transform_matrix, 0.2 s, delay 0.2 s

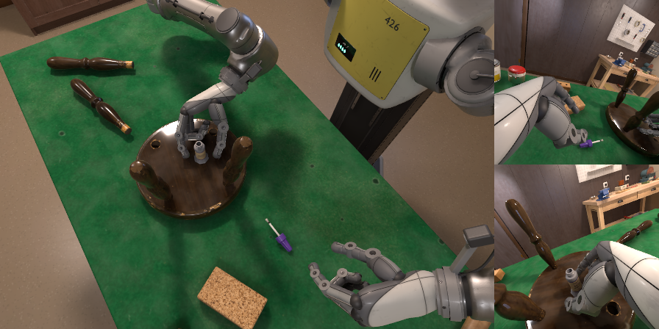R 572 7 54, 43 64 -64, 83 -56 0, 30, tips 13 19 134, 16 83 136, 7 47 80, -11 43 71. L 520 323 132, 9 -81 -59, -99 -11 0, 20, tips 14 -25 134, 16 -76 135, 7 -47 80, -11 -43 72. Camera 698 327 640, -29 -37 -88, -83 56 4
right matrix: 0.361 0.829 0.427 0.572 0.533 -0.559 0.635 0.007 0.766 -0.001 -0.643 0.054; gripper: 0.030; thumb: 0.013 0.019 0.134; index: 0.016 0.083 0.136; middle: 0.007 0.047 0.080; ring: -0.011 0.043 0.071
left matrix: 0.064 -0.994 0.087 0.520 -0.582 -0.108 -0.806 0.323 0.811 0.001 -0.585 0.132; gripper: 0.020; thumb: 0.014 -0.025 0.134; index: 0.016 -0.076 0.135; middle: 0.007 -0.047 0.080; ring: -0.011 -0.043 0.072

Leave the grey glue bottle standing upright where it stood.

right matrix: 0.327 0.861 0.389 0.562 0.553 -0.508 0.660 -0.036 0.766 -0.001 -0.643 0.104; thumb: 0.014 0.019 0.134; index: 0.017 0.083 0.136
left gripper: 0.019; index: 0.016 -0.075 0.135; middle: 0.007 -0.048 0.079
